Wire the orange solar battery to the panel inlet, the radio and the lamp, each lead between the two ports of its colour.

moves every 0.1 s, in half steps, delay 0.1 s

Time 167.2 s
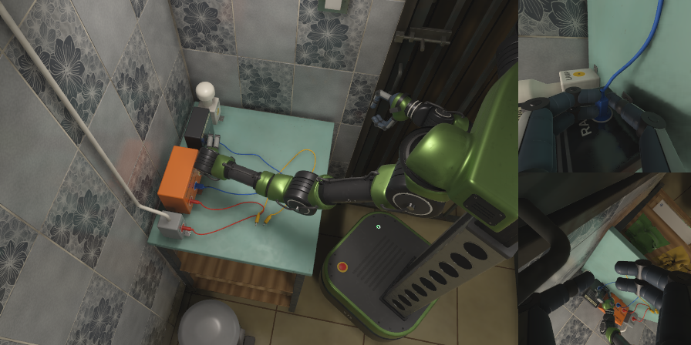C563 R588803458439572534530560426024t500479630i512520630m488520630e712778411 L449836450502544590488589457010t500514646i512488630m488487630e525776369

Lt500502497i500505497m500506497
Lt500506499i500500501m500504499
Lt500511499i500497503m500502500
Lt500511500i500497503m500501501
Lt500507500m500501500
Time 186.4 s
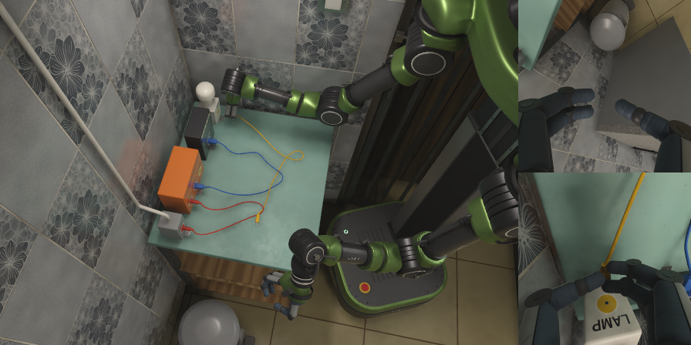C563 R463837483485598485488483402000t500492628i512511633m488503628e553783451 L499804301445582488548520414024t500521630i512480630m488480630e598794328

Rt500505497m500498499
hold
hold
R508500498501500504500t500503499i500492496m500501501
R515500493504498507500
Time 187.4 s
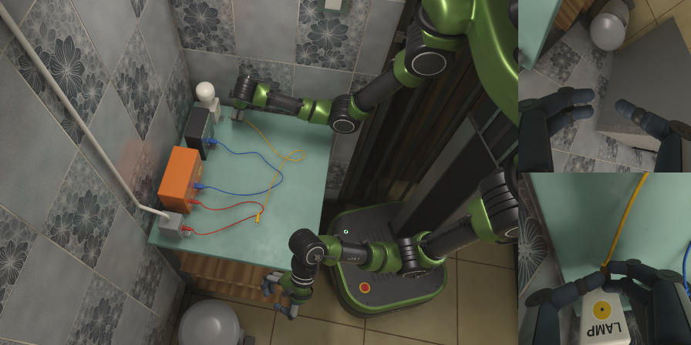C563 R468838480475597493493491401000t500492628i512511633m488503629e563789447 L499804301445582488548519414024t500521630i512480630m488480630e598794328

R544514481517494520500
R534518487511496513500
R526520489507498508500
R518520492
R515520493
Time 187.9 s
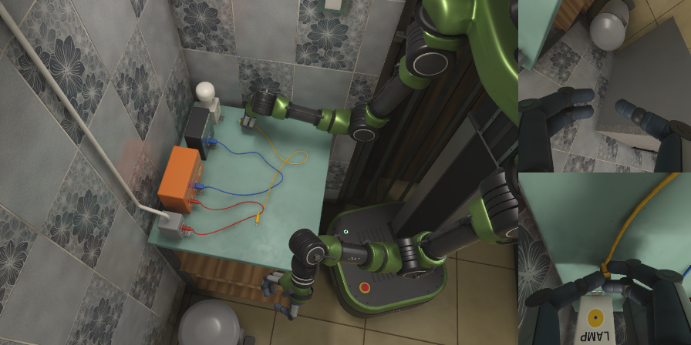C563 R476841477465594502497501400000t500492628i512511633m488503629e579795442 L499804301445582488548520414024t500521630i512480630m488480630e598794328

R510514497
R508510498
hold
R504502499
hold
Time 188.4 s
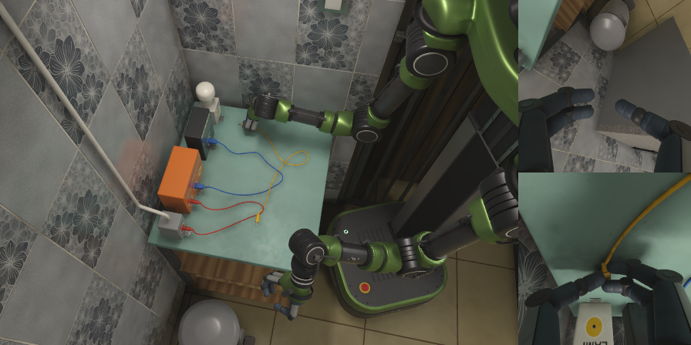C563 R477844477465593502497501400000t500492628i512511633m488503629e582796441 L499804301445582488548520414024t500521630i512480630m488480630e598794328

hold
hold
hold
Rt500499499i500496496m500504501
Rt500492501i500504497m500511502
Rt500488501i500508498m500516502
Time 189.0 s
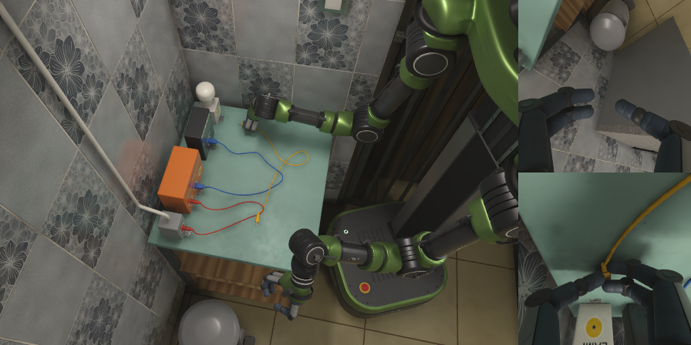C563 R477844477465593502497501400000t500491628i512511633m488504629e582796441 L499804301445582488548520414024t500521630i512480630m488480630e598794328

Rt500489501i500510499m500515502
Ri500507500
Ri500503500m500504500
hold
hold
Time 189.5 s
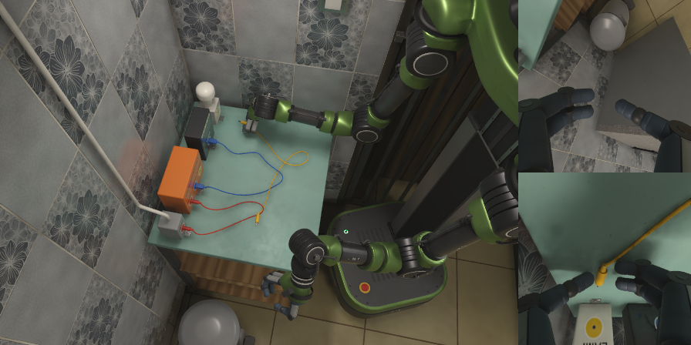C563 R477844477465593502497501400024t500479629i512520631m488520631e582796441 L499804301445582488548520414024t500521630i512480630m488480630e598794328

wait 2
R502494499
R502490499
R502486499499500496500
R502484499499500492500
R502482499499500484500
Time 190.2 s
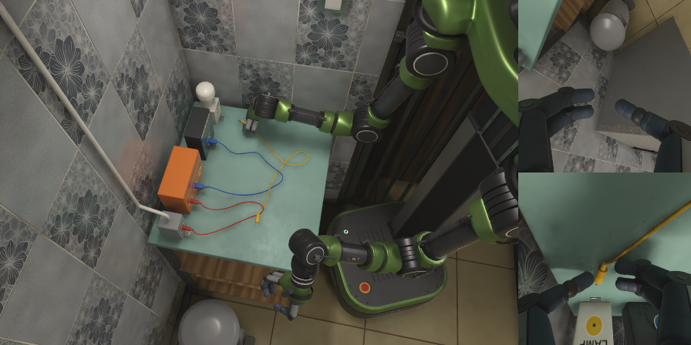C563 R477843476465594502497501400024t500479629i512520631m488520631e581796441 L499804301445582488548520414024t500521630i512480630m488480630e598794328

R501484497499498477500
R499486498498498473500
R499490498497498472500
R502494499498500475500
R502494499498500482500
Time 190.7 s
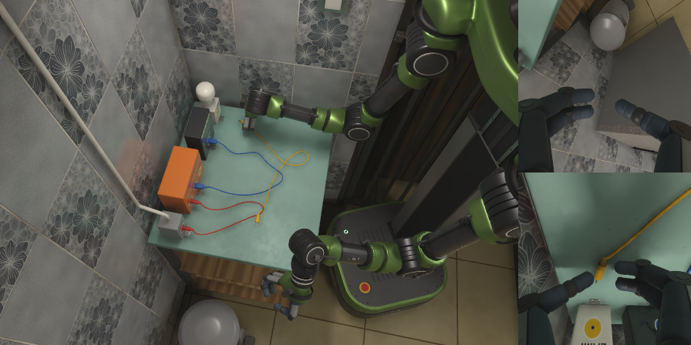C563 R478841476480598501498500400024t500479629i512520631m488520631e574793443 L499804301445582488548520414024t500521630i512480630m488480630e598794328

hold
hold
hold
hold
R502500499500504500500
R501500502502508499500
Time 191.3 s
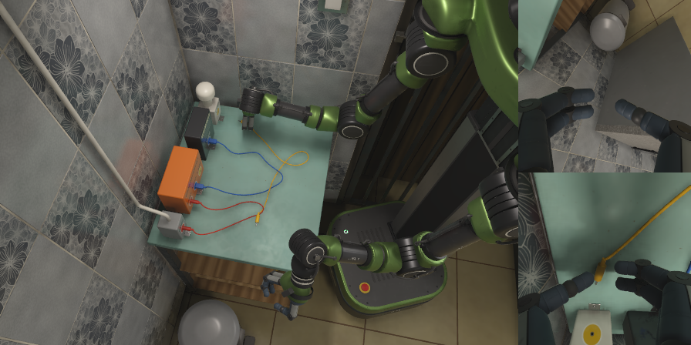C563 R478840476488599500498500400024t500479629i512520631m488520631e569792443 L499804301445582488548520414024t500521630i512480630m488480630e598794328

R501500502502518499500
R499500504500526500500
R497502505500534500500
R497504505500538500500
R497508505500538500500
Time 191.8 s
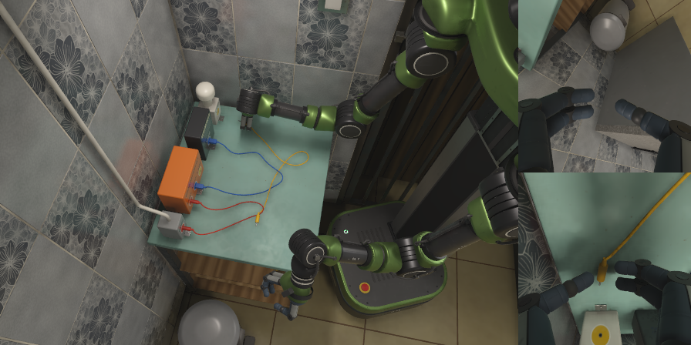C563 R477841477488599502484500401024t500479629i512520631m488520631e567791444 L499804301445582488548520414024t500521630i512480630m488480630e598794328

R499510504500534500500
R501516502500526500500
R501522502500516500500
R500522500500508500500
R502520499
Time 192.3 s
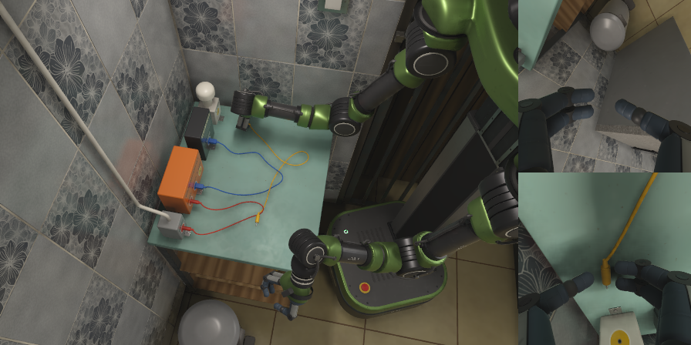C563 R477844478489599505463500407024t500479629i512520631m488520631e562789444 L499804301445582488548520414024t500521630i512480630m488480630e598794328

R502516499
R502510499
hold
hold
Rt500500501
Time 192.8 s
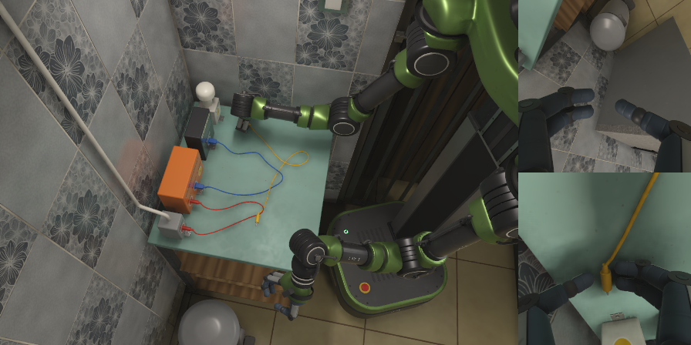C563 R477846478489599505461500408024t500479629i512520630m488520631e561789444 L499803301445582488548520414024t500521630i512480630m488480630e598794328

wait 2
Rt500504501i500496501m500495500
hold
Rt500504501i500495501m500495500
Rt500504501i500495501m500495500
Rt500504501i500495501m500495500
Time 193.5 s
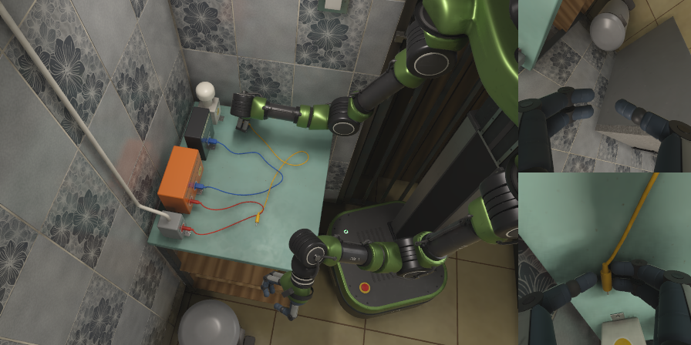C563 R477846478489599505461500408016t500483629i512515630m488515631e561789444 L499804301445582488548520414024t500521630i512480630m488480630e598794328

Rt500504501i500495501m500495500
R504508499t500504501i500495500m500495500
Rt500499500i500495500m500499500
Rt500501499i500499499m500498499
Rt500505497i500496498m500495497
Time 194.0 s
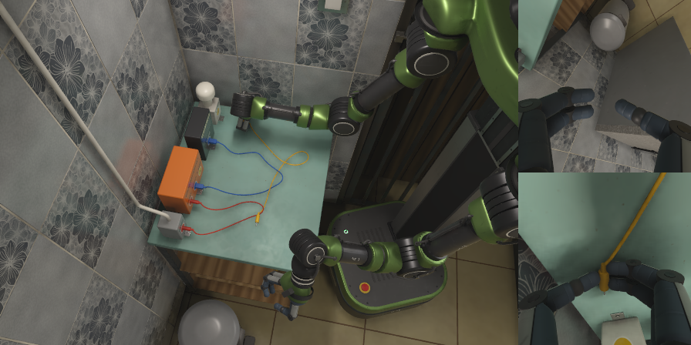C563 R477846478489599505461500408008t500486629i512510631m488511631e561789444 L499804301445582488548520414024t500521630i512480630m488480630e598794328

Rt500509496i500494497m500493496
Rt500510495i500493497m500492496
R504506499
hold
hold
hold
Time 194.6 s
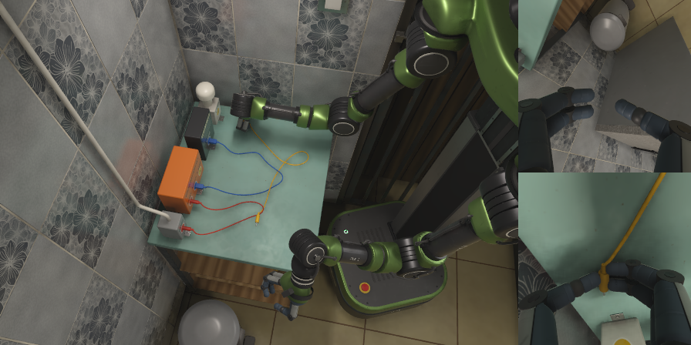C563 R476847478489599505461500408005t500487628i512510630m488510630e561789444 L499804301445582488548520414024t500521630i512480630m488480630e598794328

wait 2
R504504499
R504500499
R504494499
R502488499500498500500
R497480503496494501500
R489474506494490502500
R476470510489482504500
R466470513485476505500
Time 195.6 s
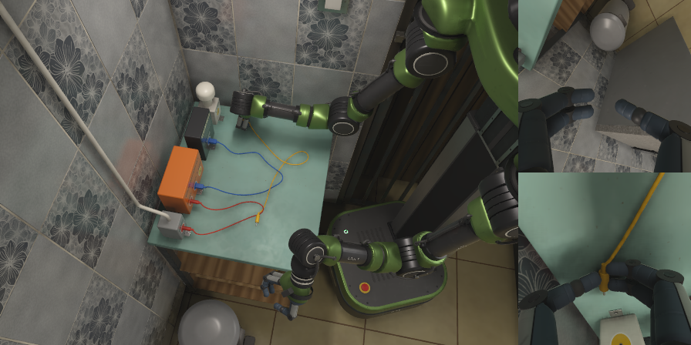C563 R476844478488599503464498407005t500488628i512510630m488510630e561789445 L499804301445582488548520414024t500521630i512480630m488480630e598794328

R457470516483470506500
R455472517481470506500
R457474516485474505500
R462478512487480506500
R471484509493486504500
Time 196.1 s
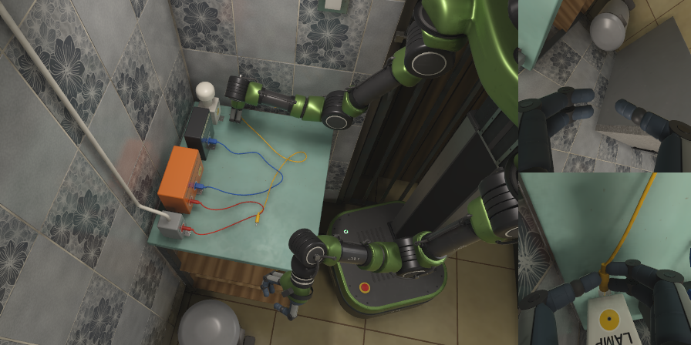C563 R467839481486598489482486403005t500488628i512510630m488510630e556785449 L499804301445582488548520414024t500521630i512480630m488480630e598794328

R480490504
hold
hold
hold
hold
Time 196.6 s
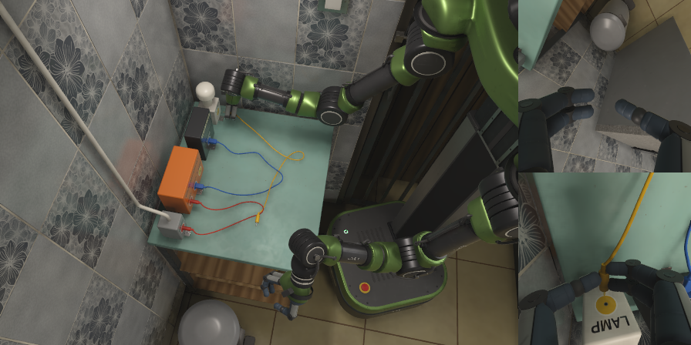C563 R463837482485598485489483402005t500488628i512510630m488510630e553783451 L499804301445582488548520414024t500521630i512480630m488480630e598794328

R497496499
R493496498
R487496500
R483496499
R479496501
R477494501
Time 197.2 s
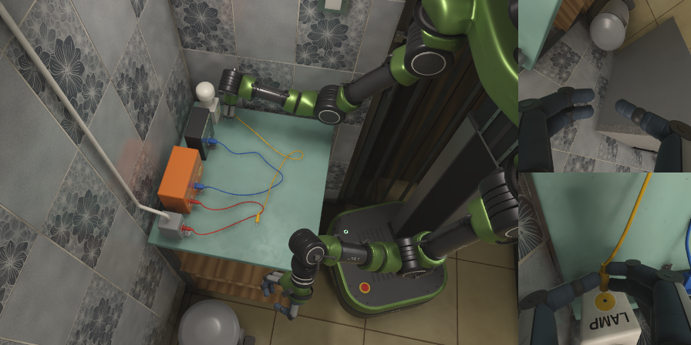C563 R460837482485598485489483402005t500488628i512510630m488510630e551782451 L499804301445582488548520414024t500521630i512480630m488480630e598794328

R482496502
R484496503501498502500
R486498502
R486498502501496502500t500507497i500494497m500494497
R484498503t500504498i500496498m500496498
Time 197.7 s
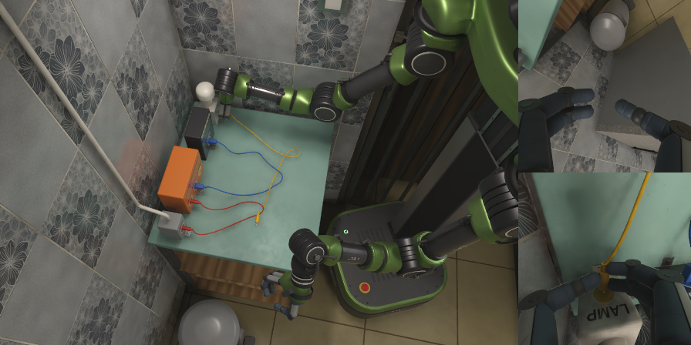C563 R457837483485598485489483402005t500488628i512510630m488510630e547779452 L499803301445582488548520414024t500521630i512480630m488480630e598794328

R482496504501496502500t500502500i500498499m500498499
R482498504
R482496504t500503499i500497498m500497498
R486498502500498500500m500498499
R492500502m500497499
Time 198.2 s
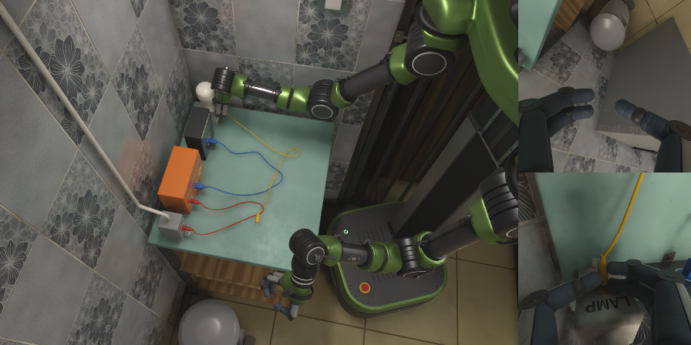C563 R454836484485598485491483402005t500488628i512511631m488510630e544777453 L499804301445582488548520414024t500521630i512480630m488480630e598794328

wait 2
Rt500504499i500495498m500496498
hold
Rt500504498i500494497m500495497
hold
R498500501t500502499i500497499m500497499
R502500499t500500501i500499500m500499500
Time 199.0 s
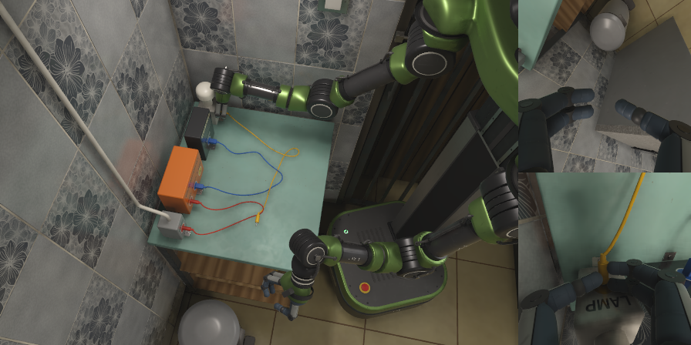C563 R453836484485598484492483402005t500489628i512511631m488510630e544776453 L499804301445582488548520414024t500521630i512480630m488480630e598794328

R504500499t500498500i500502500m500502500
Rt500497500i500503500m500503500
R506500498500504500500t500496500i500504500m500505500
R510502497499510498500t500496500i500504500m500505500
R514502498499514498500t500497500i500503500m500505500
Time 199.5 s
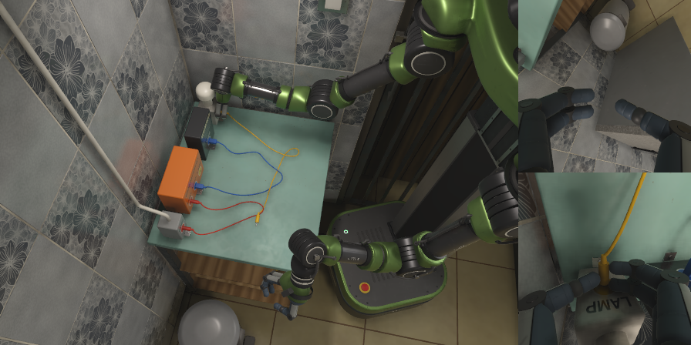C563 R454837484485598485491483402011t500485628i512515631m488513630e544777453 L499804301445582488548519414024t500521630i512480630m488480630e598794328

R518504496499518498500t500499500
R516504499499516498500t500499501
R512504498
Rt500499501
Rt500499501
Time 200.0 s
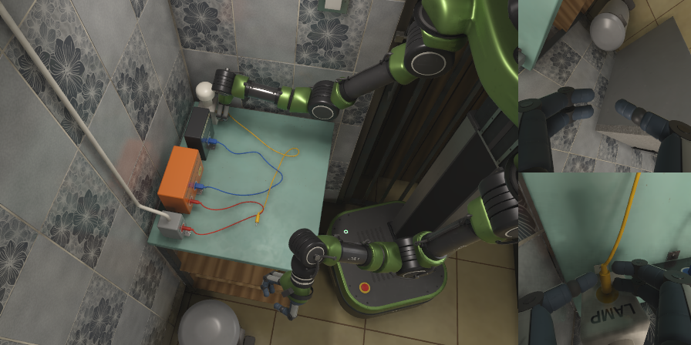C563 R456838484485598486481483403017t500483629i512517631m488517630e545778452 L499803301445582488548520414024t500521630i512480630m488480630e598794328

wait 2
Rt500505500i500494499m500496500
hold
Rt500505500m500496500
Rt500505500i500495500m500501500
Rt500499500i500495500m500501500
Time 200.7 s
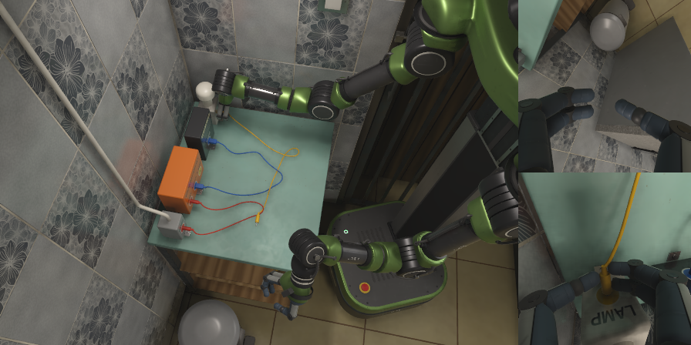C563 R456838484485598486481483403009t500487630i512512630m488514631e545778452 L499804301445582488548520414024t500521630i512480630m488480630e598794328

Rt500499500i500495500
Rt500505497i500497498m500496499
Rt500513492i500493495m500491496
Rt500515490i500491493m500489494
Rt500514491m500490495
